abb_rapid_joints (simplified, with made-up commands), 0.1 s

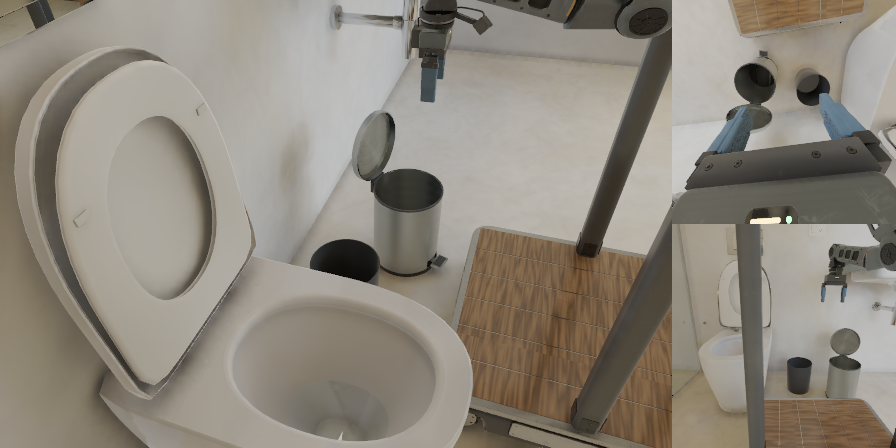R joints -39 -37 38 137 23 -105 11, 498 -91 651, 0 0 -100, -4 100 0, 94. Torso joints 276. Camera 322 895 1145, 29 -69 -66, -94 -34 -5
MoveAbsJ [-39.3,-37.3,38.3,137.3,22.9,-105.3,11.1], v10, fine, tool0;
g_MoveTo 94.0;
Set_torso [275.7];

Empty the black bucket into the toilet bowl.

MoveAbsJ [-41.8,-36.1,34.0,131.8,18.9,-100.0,9.8], v300, fine, tool0;
g_MoveTo 86.0;
